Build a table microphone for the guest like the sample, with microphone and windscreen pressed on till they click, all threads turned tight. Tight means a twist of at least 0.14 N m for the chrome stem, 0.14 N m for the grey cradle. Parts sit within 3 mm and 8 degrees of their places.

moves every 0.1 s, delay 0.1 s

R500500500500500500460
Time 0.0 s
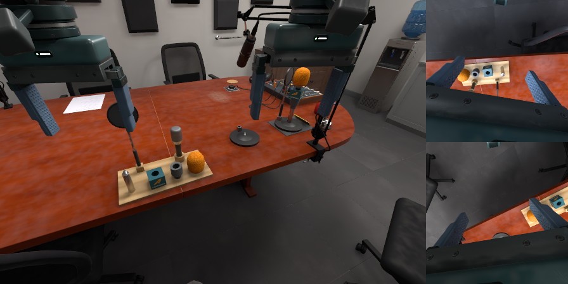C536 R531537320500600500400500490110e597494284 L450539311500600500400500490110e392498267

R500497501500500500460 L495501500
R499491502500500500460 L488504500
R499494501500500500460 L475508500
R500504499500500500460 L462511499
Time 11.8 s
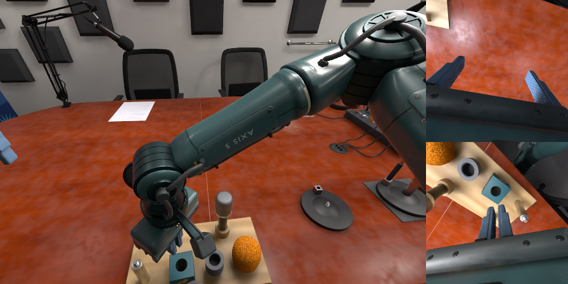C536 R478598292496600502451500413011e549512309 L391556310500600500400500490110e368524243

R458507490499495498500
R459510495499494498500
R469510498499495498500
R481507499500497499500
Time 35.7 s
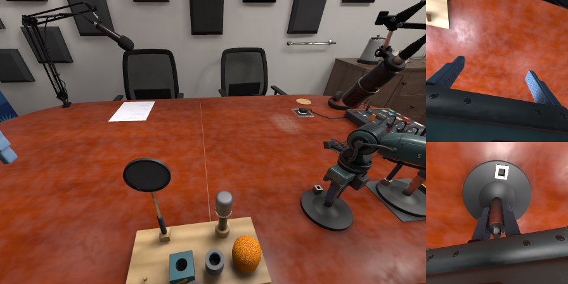C536 R590617338500600500594500535021e625543275 L391556310500600500400500491110e368524243

R499500502499557500500
R500500502499557500500
R500500502499557500500
R500500501499558500500e500499502
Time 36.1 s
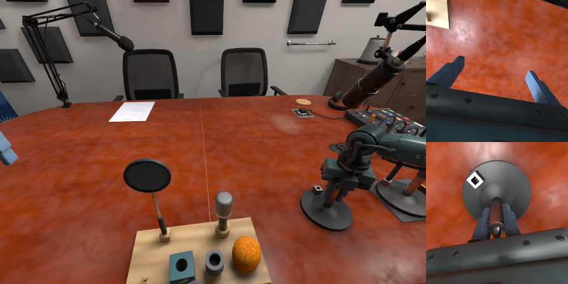C536 R590618338500600500589500454021e625543275 L391556310500600500400500491110e368524243

R500500501500557500500
R500500501499557500500
R501500501499558500500
R501500501500558500500e500499502
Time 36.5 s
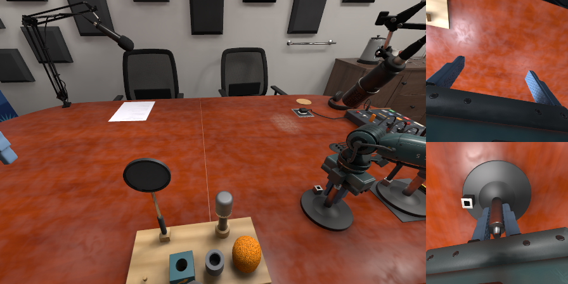C536 R589617339500600500526500403021e625543275 L391556310500600500400500490110e368524243

R501500501500557500500
R501500501500557500500
R501500500500554500510
R501500500500535500500
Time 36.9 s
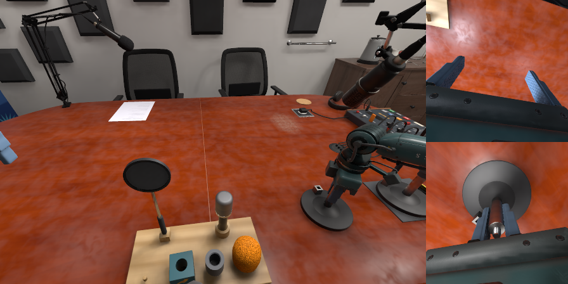C536 R590617339500600500447500415021e625543275 L391556310500600500400500490110e369524243

hold
hold
hold
hold
R500500500500477500500e500497502
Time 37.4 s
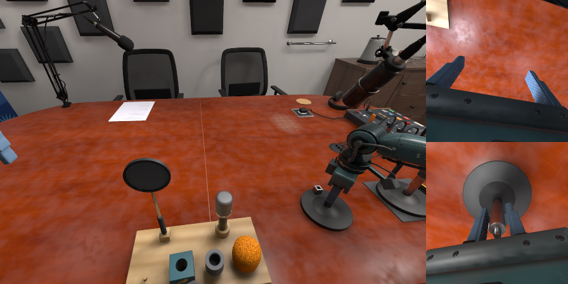C536 R590617339500600500430500428031e625543275 L391556310500600500400500491110e369524243

R500500500500454500500
R499500500500444500500
R500501500500443500500
R500500500500442500500
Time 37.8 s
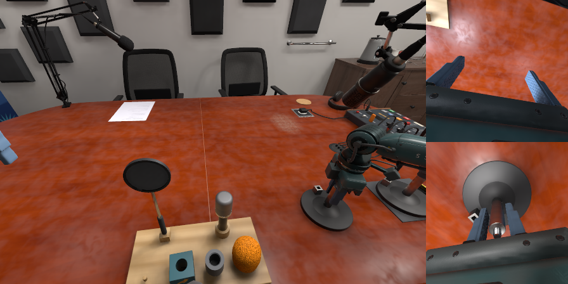C536 R590618339500600500486500401031e625543275 L391556310500600500400500491110e369524243

R500500500500443500500e500498501
R500500500500443500500
R500500500500443501500
R500500500500443501500
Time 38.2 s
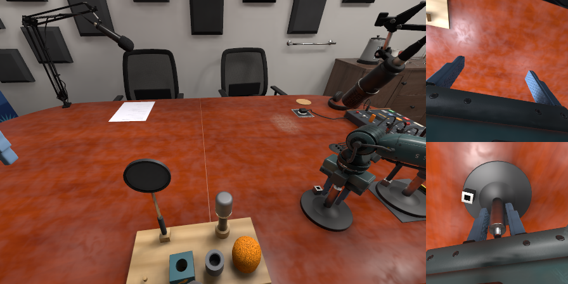C536 R590618339500600500564500423031e625543275 L391556310500600500400500491110e368524243

R500500500500443500500
R500500500500443500500e500498501
R500500500500442500500
R500500501501442500500
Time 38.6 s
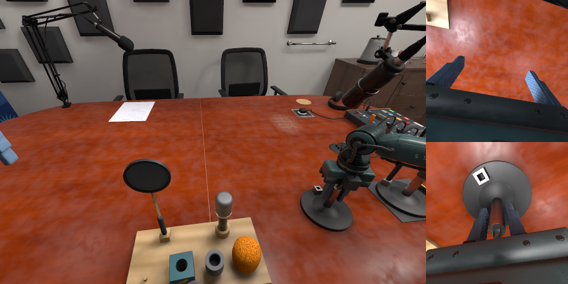C536 R590618339500600499600500495031e625543275 L391556310500600500400500491110e368524243

R500500500500442501500
R500500500500443501500
R500500500500446500500e500497500 Le501500500
R500500500501466500500
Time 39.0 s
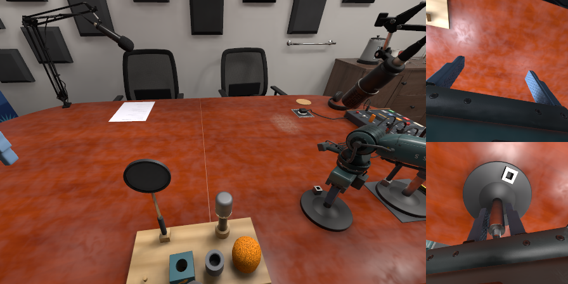C536 R590618339500600499570501571031e625543275 L391556310500600500400500490110e368524243

R500499500500487500500
hold
R500500500500500500469
hold
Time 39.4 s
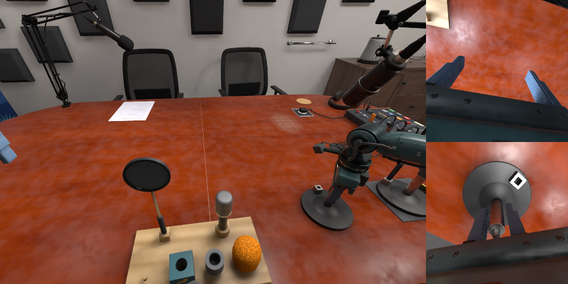C536 R590617339500600499554501584031e625542275 L391555310500600500400500490110e369523243

hold
hold
R500500500500504500500
R500500500500524500500
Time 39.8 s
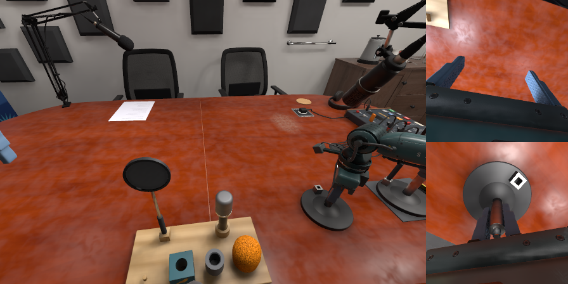C536 R590617339500600500555500584021e625542275 L391555310500600500400500491110e369523243

R500501500500545500500
R500501500500555500500
R500501500499557500500
R500501500499557500500e500499501
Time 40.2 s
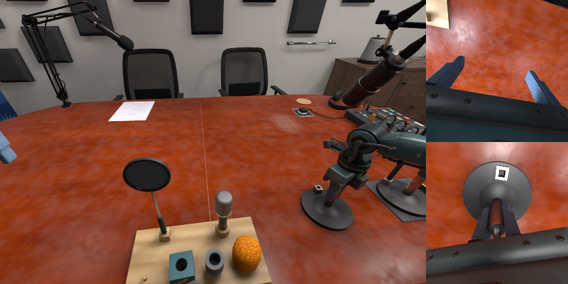C536 R590617339500600500594500535021e625542275 L391555310500600500400500491110e369523243

R500501500499557500500
R500501500499558500500
R500501500499558500500
R500501500499557500500e500499502
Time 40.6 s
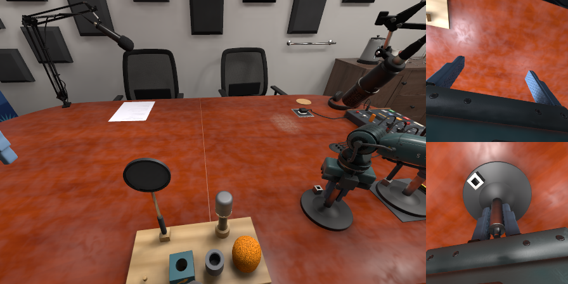C536 R590617339500600500589500454021e625543275 L391556310500600500400500491110e369523243

R500501500499557500500
R499501500499557500500
R499501500499557500500
R499501500499558500500
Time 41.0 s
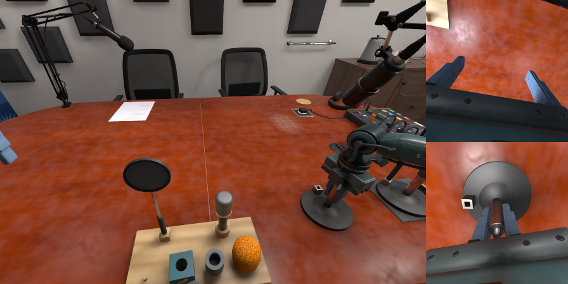C536 R590617339500600500527500404021e625543275 L391556310500600500400500490110e369523243

R499501500499558500500e500498502
R499501500499558500500
R499501501499553500510
R499500501499534500500
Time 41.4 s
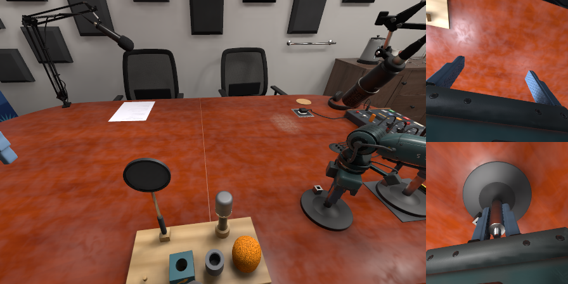C536 R590617339500600500446500416021e625543275 L391556310500600500400500491110e369523243

R500500501500513500500
R500500500
R500500499500496501500
R500500500499478501500
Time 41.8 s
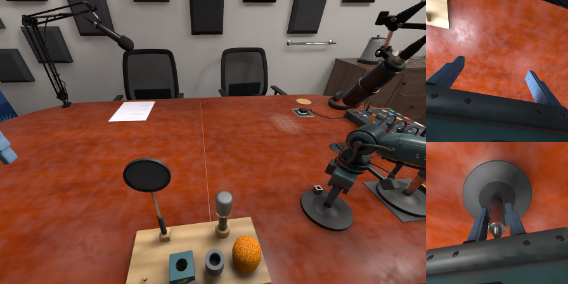C536 R590618339500600500431500428031e625543275 L391556310500600500400500491110e369523243

R500500500500459500500
R500500500500449500500e500498501
R500500500500447500500
R500500500500447500500
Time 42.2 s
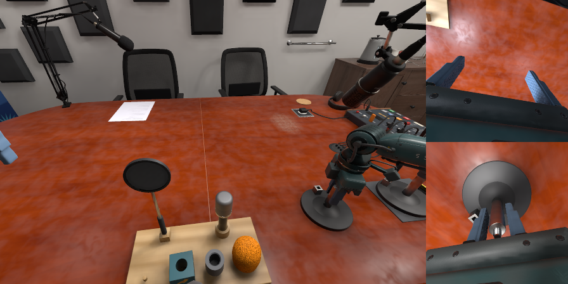C536 R590618339500600499482499402031e625543275 L391556310500600500400500491110e369524243

R500500500501447500500
R500500500500447500500
R500500500500447500500e500498501
R500500500500446501500
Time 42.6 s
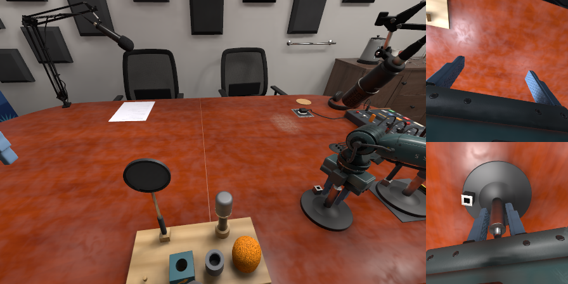C536 R590618339500600499556499417031e625543275 L391556310500600500400500491110e369524243

R500500500500446501500
R500500500500447500500
R500500500501447500500
R500500500500447500500e500497500 Le501500500
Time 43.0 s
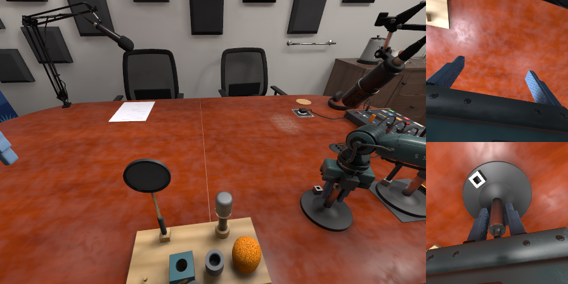C536 R590618339500600499598500480031e625543275 L391556310500600500400500491110e369524242

R500500500500446500500
R500499501500447500500
R500500500500447501500
R500500500500446501500
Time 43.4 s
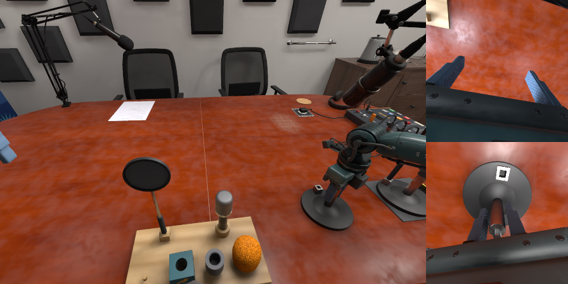C536 R590617339500600499584500554031e625542275 L391555310500600500400500490110e369523242

R500500500500446500500e501499500
R500501500500446500500 Le499504501
R500500500500447500500
R500500500500447501500
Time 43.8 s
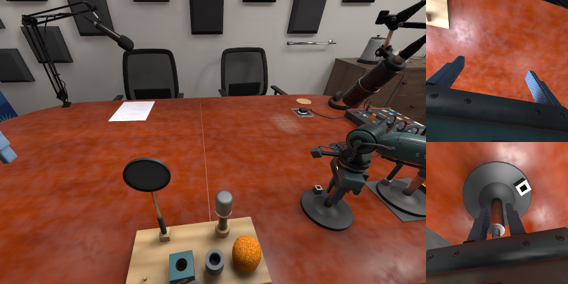C536 R590617339500600499521501598031e625542275 L391555310500600500400500491110e369523243

R500500500500446501500
R501501500500447500500e501498500
R500500500501447500500
R500499500501446500500
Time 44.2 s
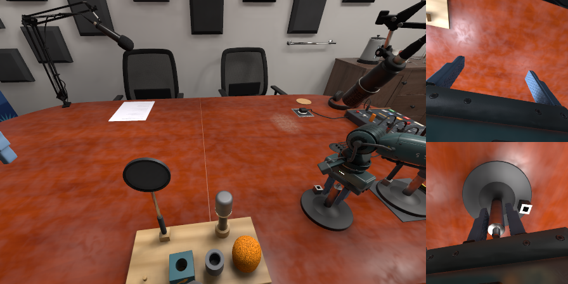C536 R590618339500600499447501585031e625543275 L391555310500600500400500491110e369524243

R500500500500446500500
R500500500500447500500
R500500500500450500500e500498502
R500500500500469500500
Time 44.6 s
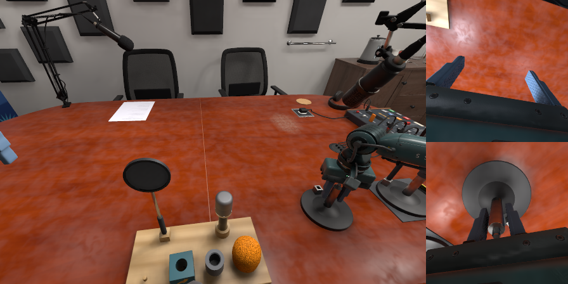C536 R590618339500600500403500523031e625543275 L391556310500600500400500491110e369524243

R500500500500488500500
hold
R500500500
R500500500500500500469
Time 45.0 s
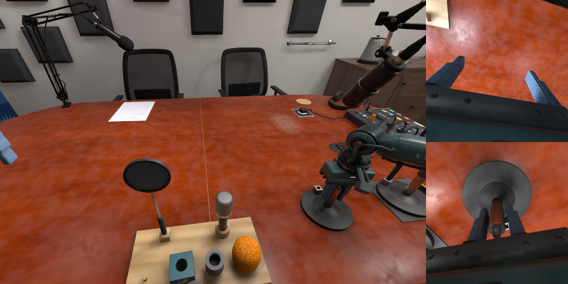C536 R590618339500600500400500504031e625542275 L391556310500600500400500491110e369524243

hold
R500500500
hold
R500500500500504500500
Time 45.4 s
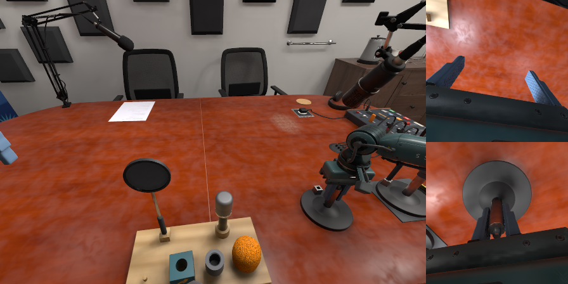C536 R590618339500600500400500504021e625542275 L391556310500600500400500490110e369524243

R500500500500523500500
R500500500500542500500
R500500500500552500500
R500500500500554500500
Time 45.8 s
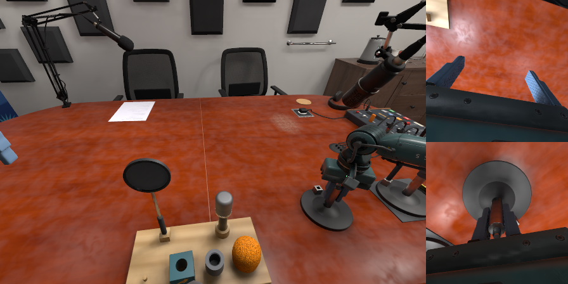C536 R590618339500600500410500543021e625543275 L391556310500600500400500490110e368524243

R500500500499555500500e500498502
R499500500499555500500
R499500500499555500500
R499500500499554500500
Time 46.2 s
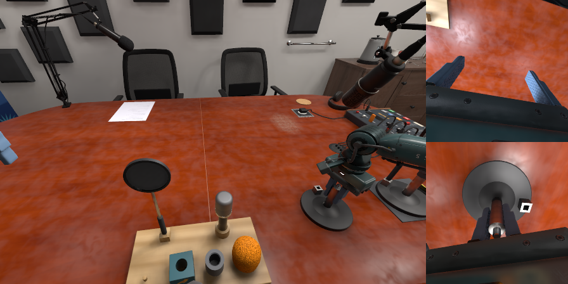C536 R590618339500600500468500595021e625543275 L391556310500600500400500491110e368524243

R499500500499554500500
R499500500499554500500e500498502
R499500501499554500500
R499500501499555500500
